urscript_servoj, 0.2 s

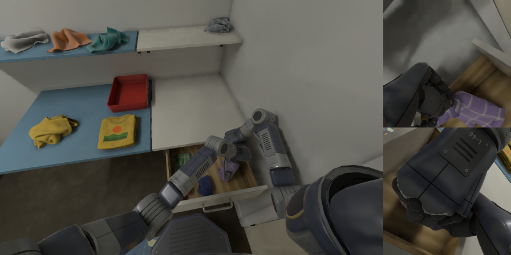R joints 55 30 -48 79 50 -98 -95, 442 -291 750, 8 -16 -98, 1 99 -16, 0, tips 19 44 124, 20 59 124, 8 52 126, -13 50 121, -27 52 109. L joints -50 35 -4 57 29 -55 -55, 364 -295 755, 16 -13 -98, 13 99 -11, 0, tips 13 -33 124, 17 -47 124, 4 -46 126, -12 -47 122, -27 -49 109. Torso joints 555. Base. Head -10 52. Camera 106 -23 1410, 61 -10 -79, -17 -98 -1
servoj([0.9626, 0.5175, -0.8313, 1.3814, 0.8716, -1.7076, -1.6614]) # right
rq_move(255) # right
set_thumb([0.019, 0.044, 0.124]) # right
set_index([0.020, 0.059, 0.124]) # right
set_middle([0.008, 0.052, 0.126]) # right
set_ring([-0.013, 0.050, 0.121]) # right
set_little([-0.027, 0.052, 0.109]) # right
servoj([-0.8778, 0.6185, -0.0663, 0.9868, 0.5123, -0.9658, -0.9622]) # left
rq_move(255) # left
set_thumb([0.013, -0.033, 0.124]) # left
set_index([0.017, -0.047, 0.124]) # left
set_middle([0.004, -0.046, 0.126]) # left
set_ring([-0.012, -0.047, 0.122]) # left
set_little([-0.027, -0.049, 0.109]) # left
set_torso([0.555])
set_base([0.000, 0.000, 0.0000])
set_head([-0.1741, 0.9064])

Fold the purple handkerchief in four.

servoj([0.9714, 0.5195, -0.8381, 1.3821, 0.8484, -1.7034, -1.6707]) # right
set_thumb([0.021, 0.080, 0.101]) # right
set_index([0.020, 0.040, 0.116]) # right
set_middle([0.005, 0.039, 0.119]) # right
servoj([-0.8822, 0.6268, -0.0591, 0.9518, 0.5448, -0.9288, -0.9895]) # left
set_thumb([0.017, -0.052, 0.117]) # left
set_index([0.020, -0.036, 0.119]) # left
set_middle([0.004, -0.041, 0.123]) # left
set_base([0.000, 0.000, -0.0001])
